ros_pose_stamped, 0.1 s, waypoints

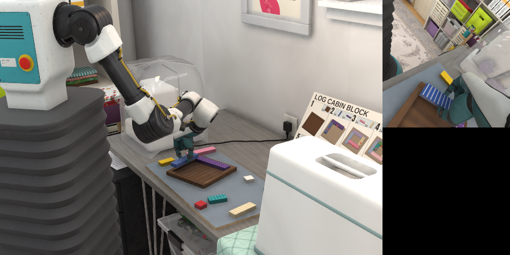R 381 -293 61, 0 0 -100, 42 91 0, 14, tips 15 26 124, 15 66 125, 7 45 63, -10 43 56, -22 42 51. Base. Camera -1283 -915 841, 88 31 -35, 31 -95 -5
pose: {position: {x: 0.3812, y: -0.2932, z: 0.0611}, orientation: {x: 0.213, y: 0.977, z: 0.000, w: 0.002}}
gripper: {position: 0.0140}
thumb: {thumb_x: 0.0152, thumb_y: 0.0264, thumb_z: 0.1239}
index: {index_x: 0.0154, index_y: 0.0661, index_z: 0.1249}
middle: {middle_x: 0.0067, middle_y: 0.0446, middle_z: 0.0629}
ring: {ring_x: -0.0100, ring_y: 0.0430, ring_z: 0.0560}
little: {little_x: -0.0219, little_y: 0.0418, little_z: 0.0510}
base: {forward: 0.0000, left: 0.0000, turn_left: 0.000}

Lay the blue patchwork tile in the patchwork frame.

pose: {position: {x: 0.3642, y: -0.3153, z: 0.0609}, orientation: {x: 0.223, y: 0.975, z: 0.000, w: 0.001}}
gripper: {position: 0.0000}
thumb: {thumb_x: 0.0162, thumb_y: 0.0369, thumb_z: 0.1215}
index: {index_x: 0.0169, index_y: 0.0569, index_z: 0.1228}
middle: {middle_x: 0.0067, middle_y: 0.0446, middle_z: 0.0628}
ring: {ring_x: -0.0100, ring_y: 0.0432, ring_z: 0.0558}
little: {little_x: -0.0212, little_y: 0.0408, little_z: 0.0509}
base: {forward: 0.0081, left: 0.0094, turn_left: 0.024}
